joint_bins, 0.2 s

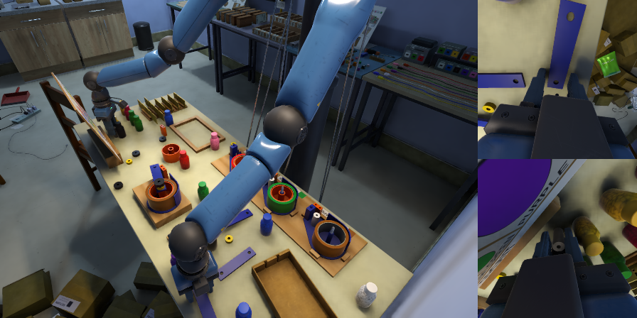R joints 33 33 45 0 -78 4, 528 -504 27, 0 0 -100, -60 -80 0, 26. L joints 9 32 43 0 -75 70, 596 293 6, 0 -1 -100, 98 -20 0, 40. Torso joints 779. Base. Camera 698 582 694, -47 -59 -66, -78 62 0

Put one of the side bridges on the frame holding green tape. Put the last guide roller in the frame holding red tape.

128 128 128 128 128 128 0 128 128 128 128 128 128 1 128 128 128 128
